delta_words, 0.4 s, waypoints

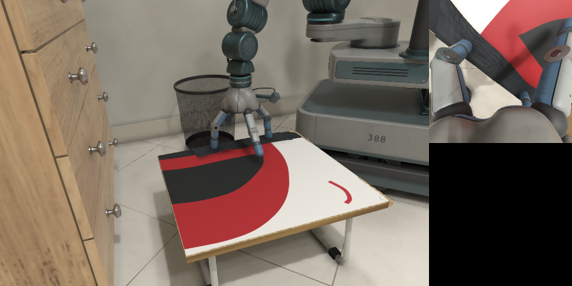R 56 386 807, 0 100 0, -96 0 -29, 149, tips 0 -84 158, 124 0 138, 0 85 158, -124 0 138. Camera 609, -3 44 90, 100 6 0

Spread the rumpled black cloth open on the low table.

R right 1 down 3 away 3 tipaway 0 close 27t500509501i491500508m500486502r509500508
